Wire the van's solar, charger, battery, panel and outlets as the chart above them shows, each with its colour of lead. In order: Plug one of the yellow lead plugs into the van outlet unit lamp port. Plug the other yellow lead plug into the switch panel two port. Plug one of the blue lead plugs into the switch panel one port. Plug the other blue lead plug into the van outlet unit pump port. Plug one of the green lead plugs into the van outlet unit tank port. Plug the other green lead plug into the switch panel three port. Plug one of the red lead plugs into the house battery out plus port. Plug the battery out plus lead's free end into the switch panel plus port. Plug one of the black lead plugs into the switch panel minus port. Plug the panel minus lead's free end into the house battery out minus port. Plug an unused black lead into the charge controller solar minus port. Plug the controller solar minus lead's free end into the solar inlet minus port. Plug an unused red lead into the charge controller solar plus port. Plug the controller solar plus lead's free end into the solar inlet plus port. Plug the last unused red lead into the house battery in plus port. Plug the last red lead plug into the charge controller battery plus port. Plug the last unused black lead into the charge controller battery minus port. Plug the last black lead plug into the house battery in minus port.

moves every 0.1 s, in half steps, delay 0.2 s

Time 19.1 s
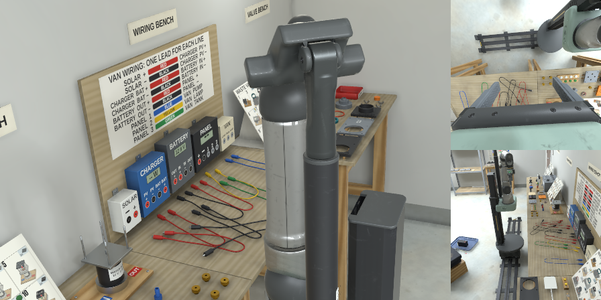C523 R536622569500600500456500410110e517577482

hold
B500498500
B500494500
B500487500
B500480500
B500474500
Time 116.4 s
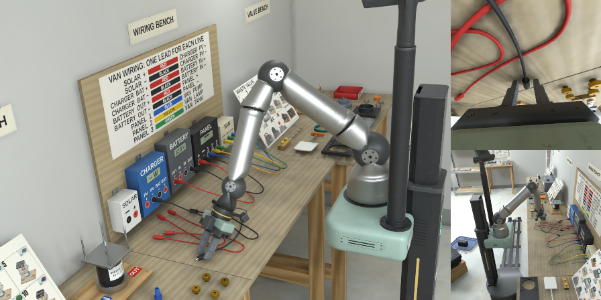C523 R460735597453582468556500417031e524612651

hold
hold
R501498498
R501498498498498499470
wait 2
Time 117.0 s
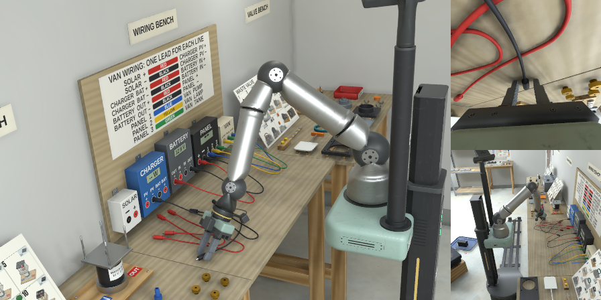C523 R460735596453582468556500417031e524612651

hold
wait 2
R511474509500506500500
R516448523500512500500
R496446531500522500500
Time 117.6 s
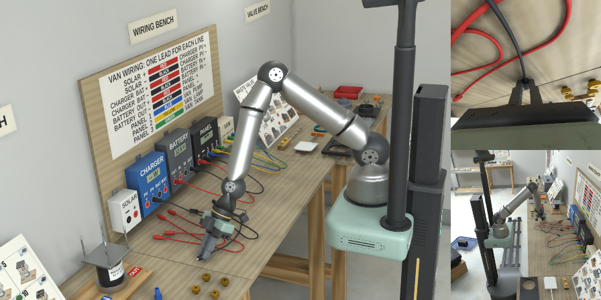C523 R460735597453582467556500417014e526610651

R467460533500530500500
R446474527500534500500
R438482526500536500500
R433488526502536501500
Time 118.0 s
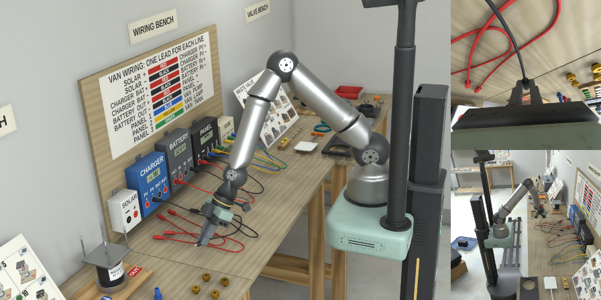C523 R458725602449582475543499410014e532603647

R435490527503536499500
R435490527501538498500
R436488525500536500500
R436488525502536501500
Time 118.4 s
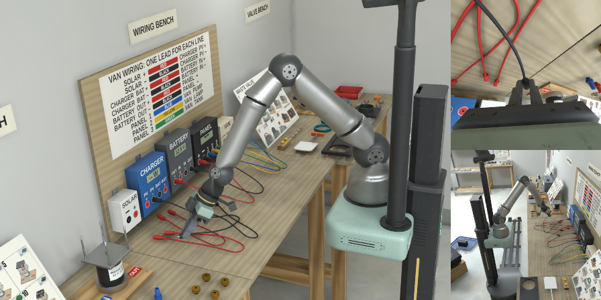C523 R444722608444582490518500402014e531603628

R435488527502536501500
R434488524502536501500
R437488528502536501500
R435488530502536501500
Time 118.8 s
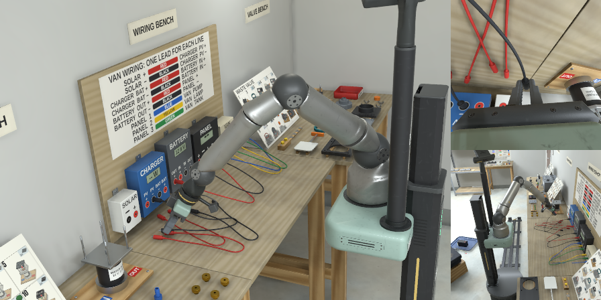C523 R430719614444582505490499400014e531612600

R435488530502536501500
R439492527502530501500
R449496524500520500500
R470500516499510502500
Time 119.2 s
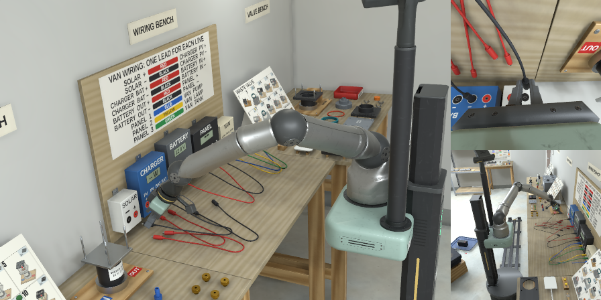C523 R416717620447582521464500407014e527632584

R491500506
hold
hold
R491498506
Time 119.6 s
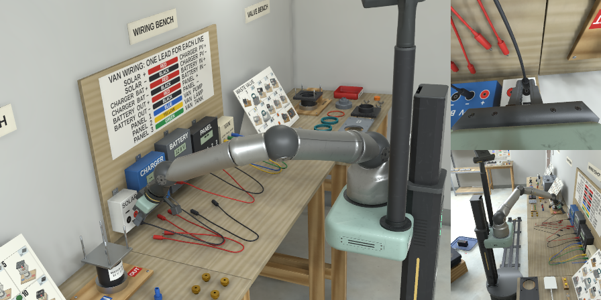C523 R409716623449582526455500411014e522640584

R481496511
R477498514
R479500510
R479500510
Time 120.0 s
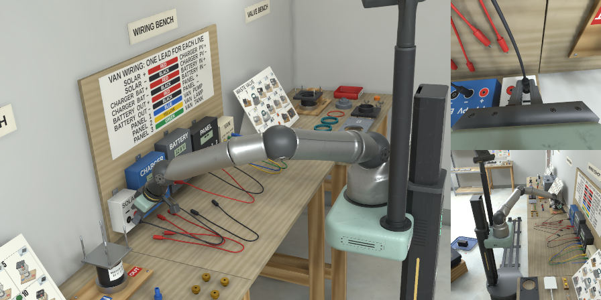C523 R407716624449582526455500411014e521641586

R475500512
R478500512
hold
hold
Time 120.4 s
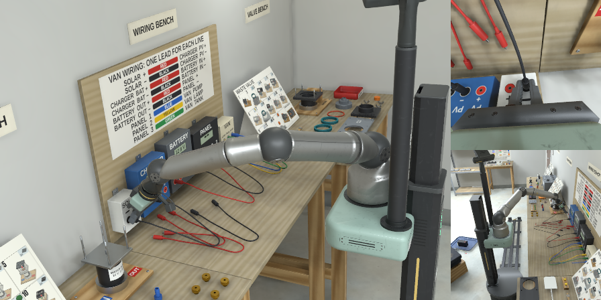C523 R404716625450583525455500411014e518643589

R493500503
R501500498
R504500498
hold
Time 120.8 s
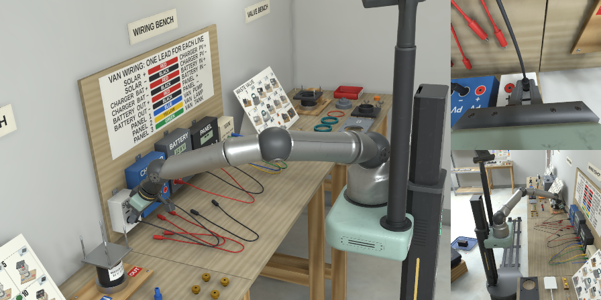C523 R404716626450583525455500411014e518643589

hold
R503500499501500498517
hold
hold
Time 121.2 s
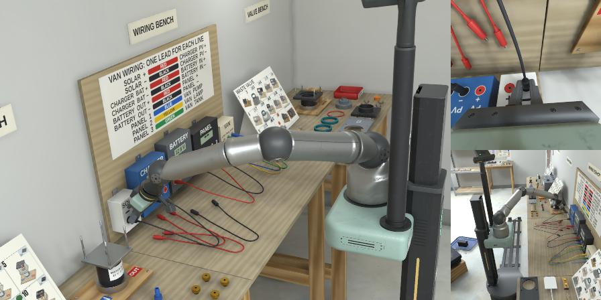C523 R404716626448582526455500411019e519642588

hold
R504496498
R522482493500498500500
R542468491500494500500
R566470498500488500500e546424487
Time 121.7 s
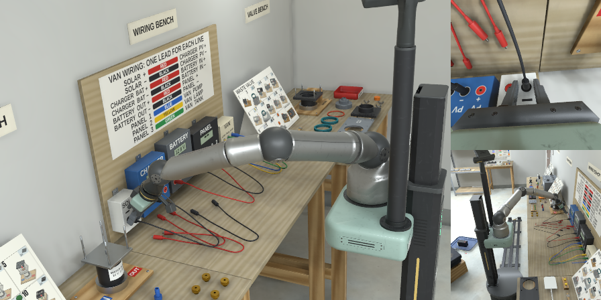C523 R405715625449582526455500410031e519642588

R583486511500484500500e551406507
R592496520498480499500e549394534
R596502522498478499500e544394560
R595504523500478500500
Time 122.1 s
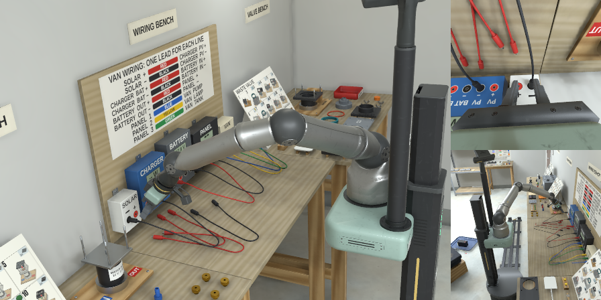C523 R418710625447582521463500407031e528626586

R593504522501478498500
R578502520501482498500
R558502514500486500500
R532502506
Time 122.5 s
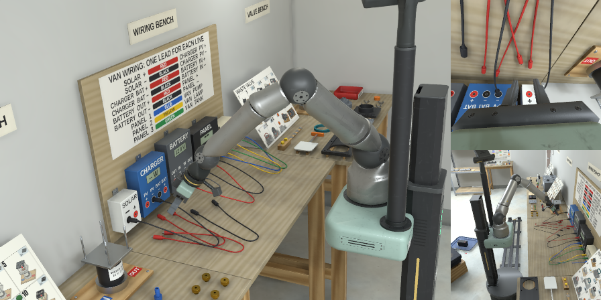C523 R439711630444582512479500402031e538603604

R511500502
R501502496499498497500
hold
hold
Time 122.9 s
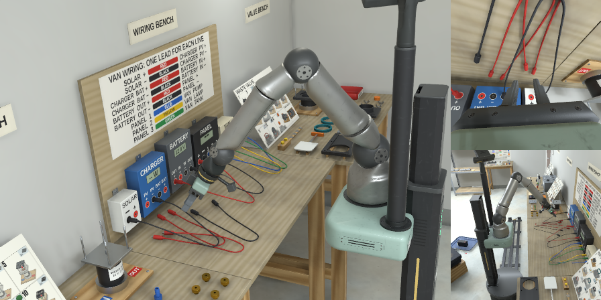C523 R447711632443582509485500401031e541596617

R487520501
R471544505
R458562509
R454568508
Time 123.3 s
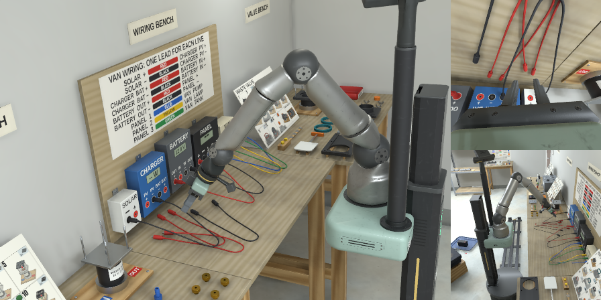C523 R446712632443582508486500401031e540598618

R452570507
R455566507500498500500
R465550506
R476536504
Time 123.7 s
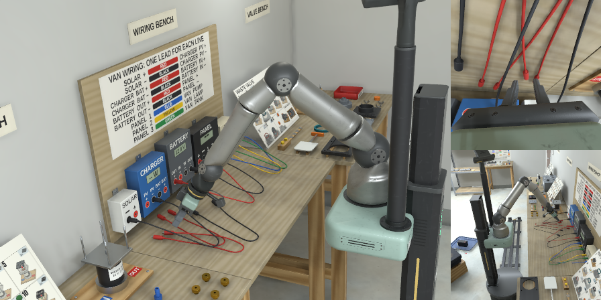C523 R436727634444582508486500401031e526609624

R488518500
R496506502
hold
hold
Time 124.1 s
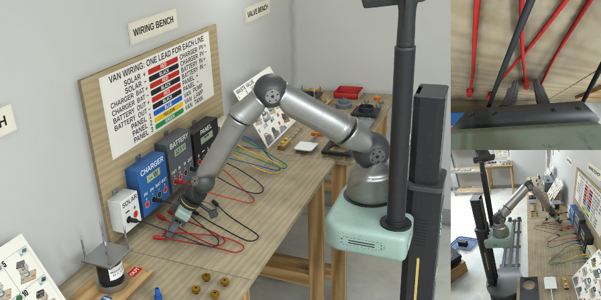C523 R430735634444582508486500401031e520616627

hold
R501500498500500500469
hold
hold
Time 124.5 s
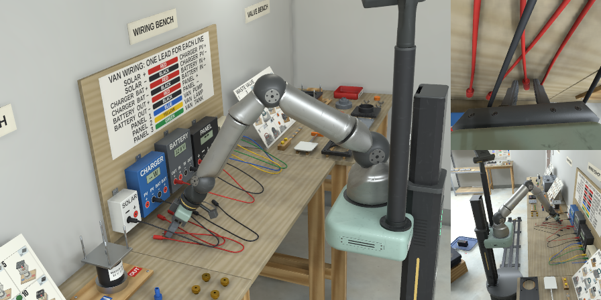C523 R430736635444582508486500401031e520616628

hold
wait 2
R512474500500504500500
R522452503500508500500
R513444513500514500500
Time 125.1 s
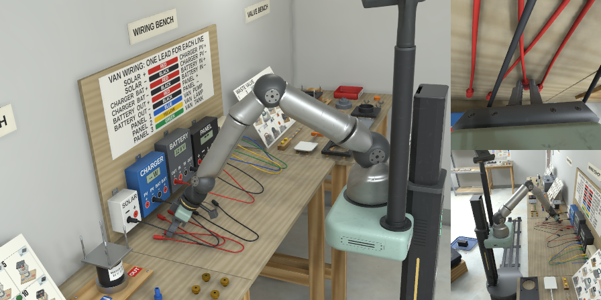C523 R431735635444582508486500401013e520616628

R493448526500522500500
R474450533500528500500
R458454539500532500500
R449466541502528501500
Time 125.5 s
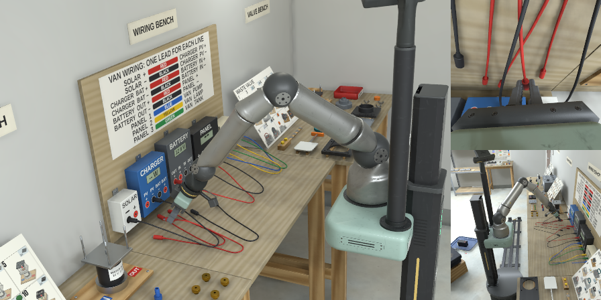C523 R432723638445582515473499404013e526612613

R450476537502520501500
R466488526502512501500
R485496512
hold
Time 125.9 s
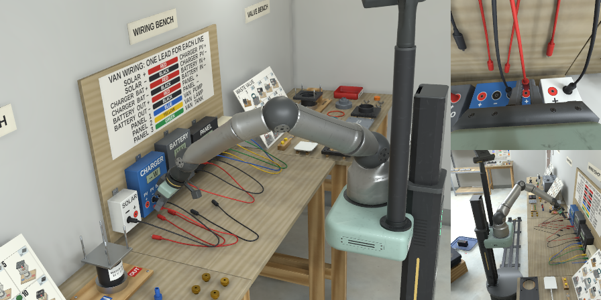C523 R422716646449582525456500410013e524624596

hold
R499502502
R491500506
R483498511
R478498512
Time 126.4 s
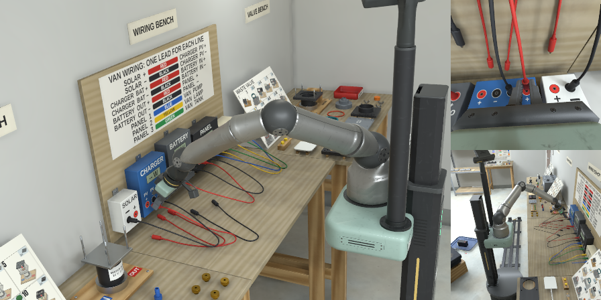C523 R421716647449582525455500410013e523626596

R478500512
R478502512
R475502512
R476500511
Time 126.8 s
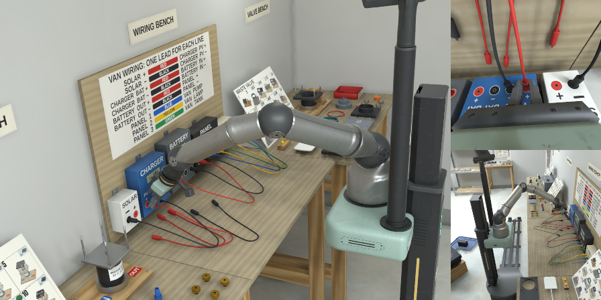C523 R417716649449582525455500410013e520629598

hold
hold
R493500503
R501500498
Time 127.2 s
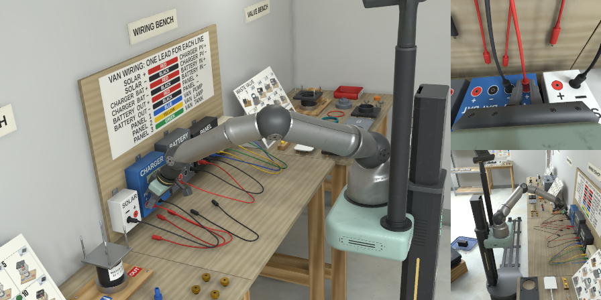C523 R416716649451583525455500411013e519630599

R504500498
hold
hold
R504500498499500497517
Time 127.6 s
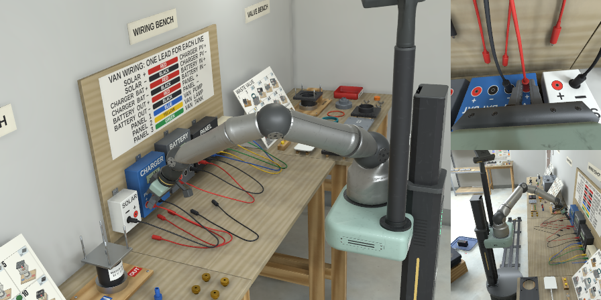C523 R416716649449582525456500410013e520629598

hold
hold
R500500500
R508490495
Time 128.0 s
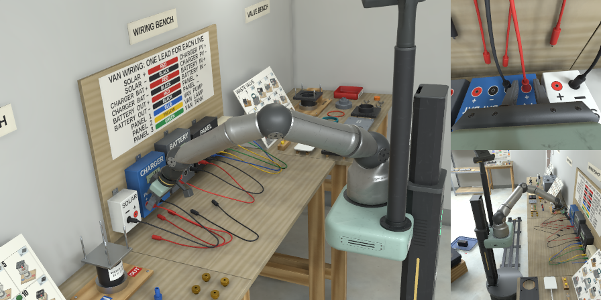C523 R416716649449582525456500410030e520629598

R524470485
R542462465499494502500
R554476442499490502500
R560490427500488500500e555454467
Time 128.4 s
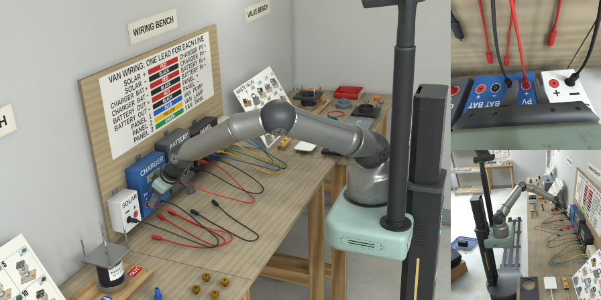C523 R420712647449582525456500410030e522626597

R559500417501486498500
R552504427503486499500
R543504442500488500500
R528504461
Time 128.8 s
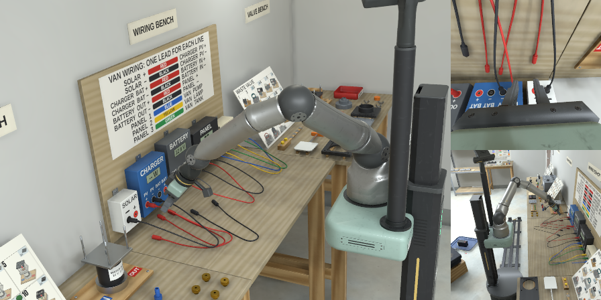C523 R432710630446582520465500406030e534615591

R511502483500498500500
hold
hold
hold
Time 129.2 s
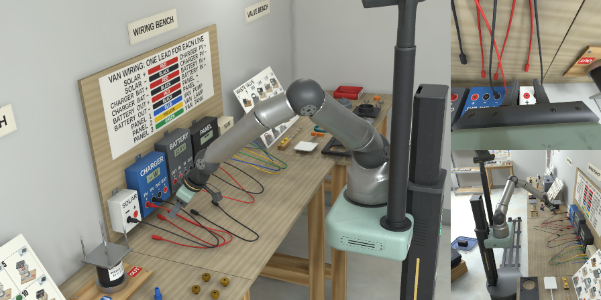C523 R437711624445582518469500405030e540610590

R492504497500508500500
R483510494500518500500
R475522491500524500500
R469534496500524500500
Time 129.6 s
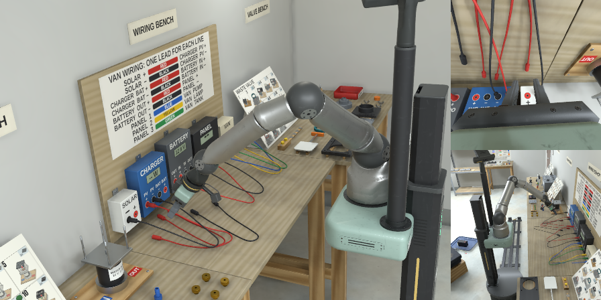C523 R436711623446582520465500406030e539612588

R462552507500514500500
R457568518
R458572525
R463566521e455556518
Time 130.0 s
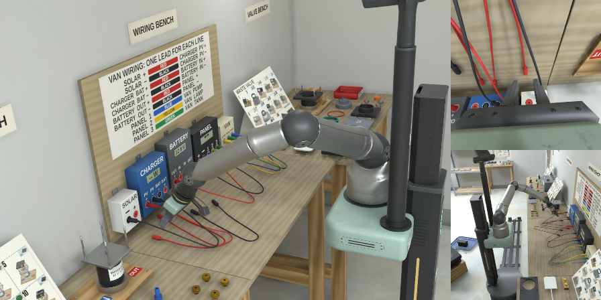C523 R428723625450582527453500412030e531631579

R470552516e465548513
R478538512e475532512
R487520506e486514510
Re497502505
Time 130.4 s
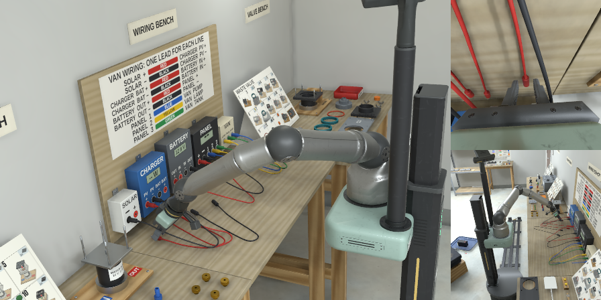C523 R421734628450582527453500412030e524640582

hold
hold
R502500501500500500470
hold
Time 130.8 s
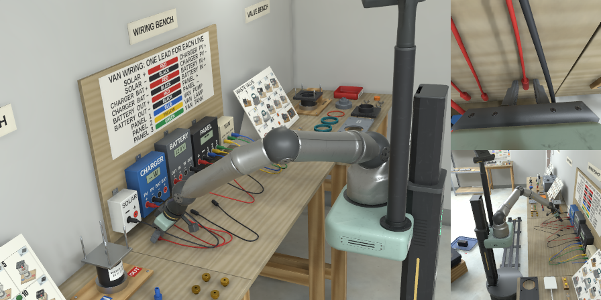C523 R420735628449582527453500412030e522641583

hold
hold
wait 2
R512472493
R519442489
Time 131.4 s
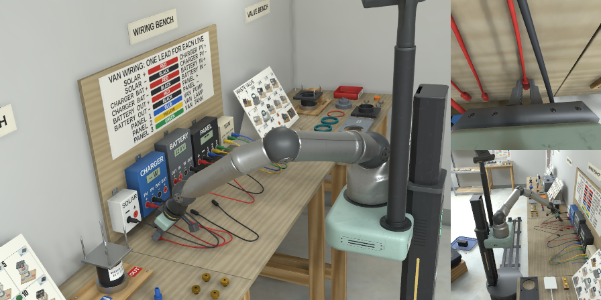C523 R420735628449582527453500412014e522641583

R498422499500498500500
R468422513
R451442523500496500500
R451466523500496500500
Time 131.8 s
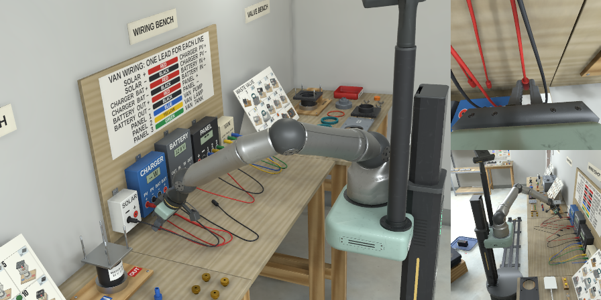C523 R421723628449582526454500411014e526635582

R469488515
R490496505
hold
hold
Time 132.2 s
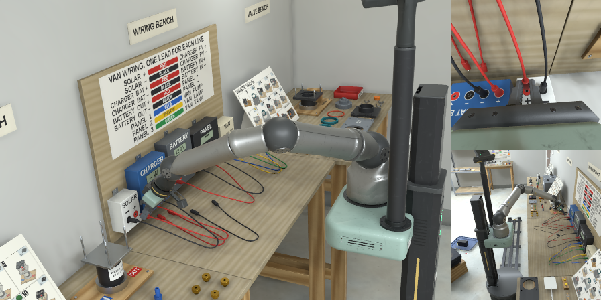C523 R413716632449582525456500410014e522635588

R491500503
R480498509
R477498514
R478498512e487520508
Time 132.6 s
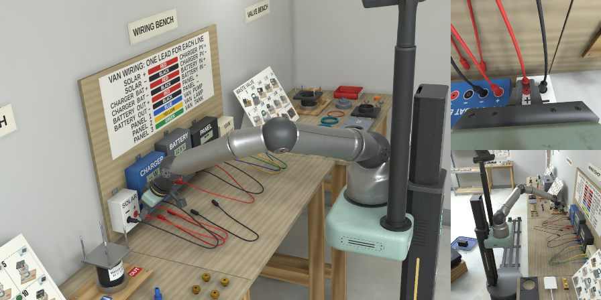C523 R411716632449582525456500410014e522636588

R478498512e486520510
R475498512
R480498509
hold
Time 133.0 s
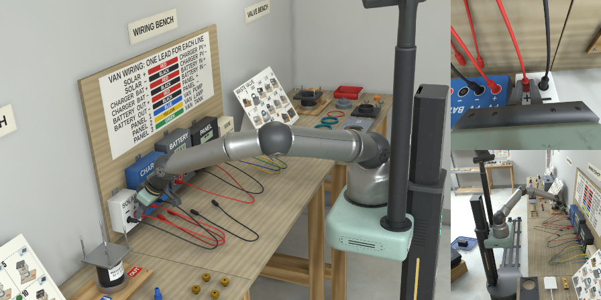C523 R408716634450583525456500410014e518640591

hold
R482498510
hold
R483498508
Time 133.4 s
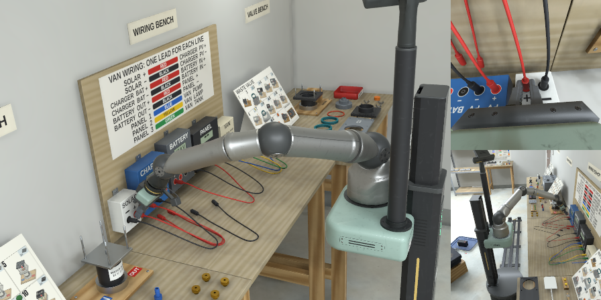C523 R408716634451583525456501410014e518640591

R491500503
R501500498
hold
hold
R503500499500500500517
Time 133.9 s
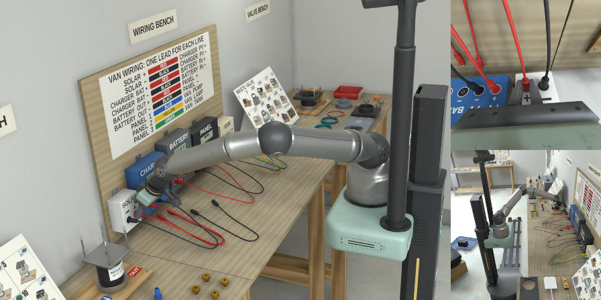C523 R408716634449582525456500410014e519639590

hold
hold
hold
R503496499
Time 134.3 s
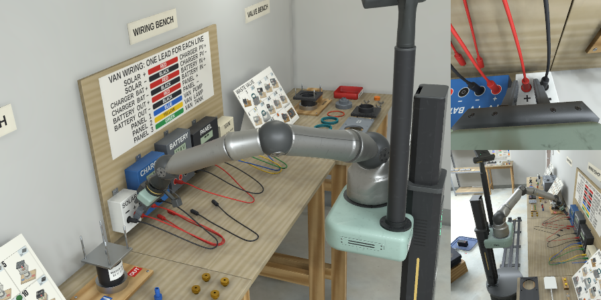C523 R408716634449582525456500410031e519639590

R519480496500502500500
R540466497502504501500
R558472521502508504500
R568488549502510504500
R573496564502512504500e529450502
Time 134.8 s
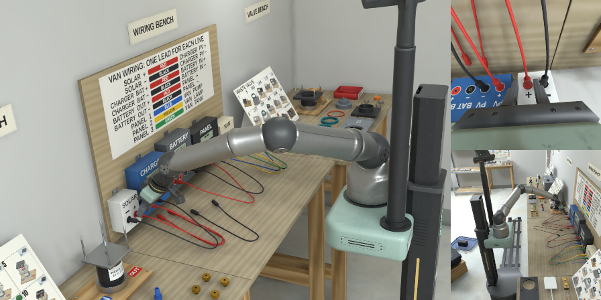C523 R413712634449582526454500411031e523634588

R573498567504512505500e525452509
R572500569504512505500e521452519
R571502567502512504500
R559502555502510504500
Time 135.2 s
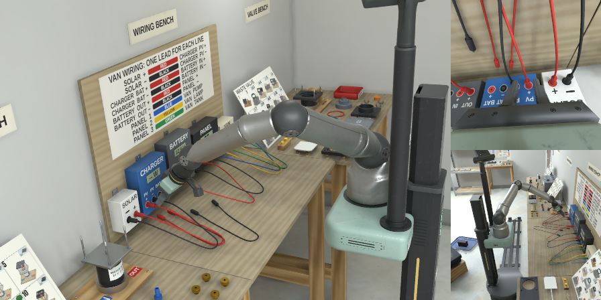C523 R428710646448579532447500415031e529623588

R544500543503508502500
R524500522
R509500508500502500500
hold
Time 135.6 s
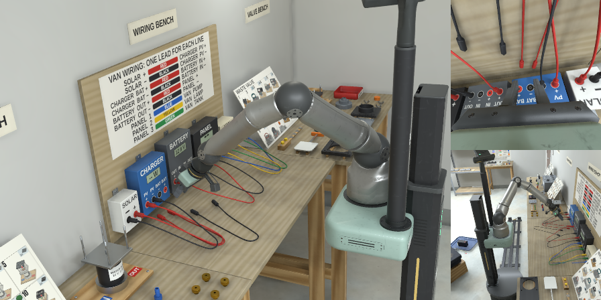C523 R441710658448577538441500419031e533613595

hold
R487522508
R475544517
R465562525
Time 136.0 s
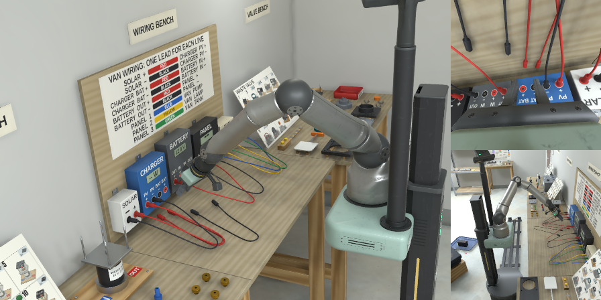C523 R442710659448577538441500420031e533612596

R465568525
R464570526
R466564526
R472552520
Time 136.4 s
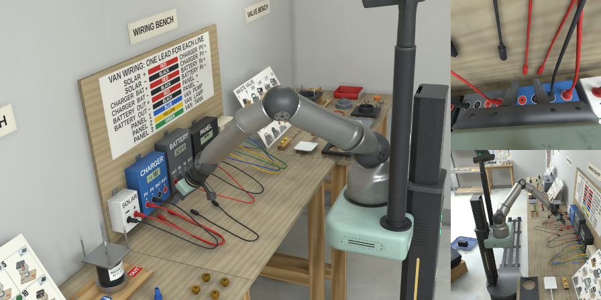C523 R436723664449577538440500420031e523619604

R480538516
R490518508
hold
hold
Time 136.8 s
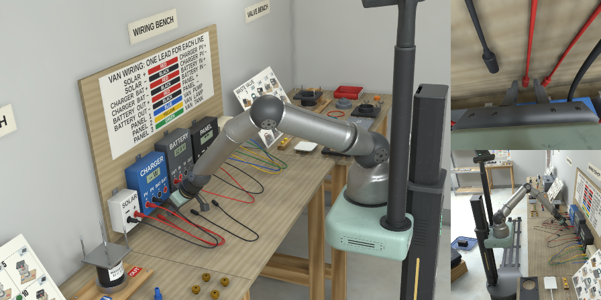C523 R429735669449577538440500420031e516627611

hold
hold
R500502500500500500469
hold
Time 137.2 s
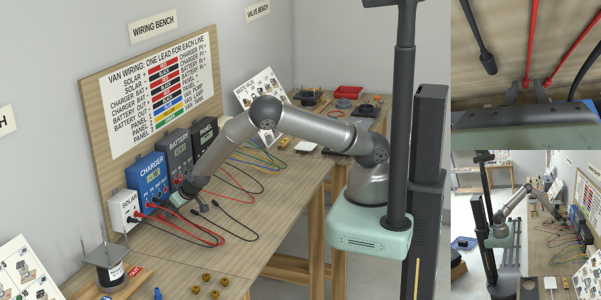C523 R429735669448577538441500420031e515627612

hold
hold
hold
hold
R513474492
